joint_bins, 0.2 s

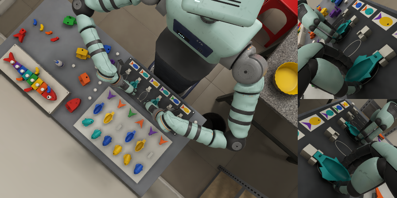R joints 60 58 -67 112 108 -56 -16, 402 -93 828, -8 3 -100, 4 100 3, 23, tips 13 20 104, 20 57 106, 5 53 105. L joints 56 49 -59 113 95 -66 -1, 403 50 829, -3 -1 -100, -8 100 -1, 22, tips 14 -20 105, 21 -57 106, 6 -54 105. Torso joints 221. Base. Camera 450 72 1838, -7 -6 -100, -66 75 0

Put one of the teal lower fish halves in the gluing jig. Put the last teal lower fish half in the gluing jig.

128 127 128 128 127 128 128 25 128 128 128 128 128 128 128 128 128 127 128 128 128 127 128 128 24 128 128 128 128 128 128 128 128 128 128 128 128 128
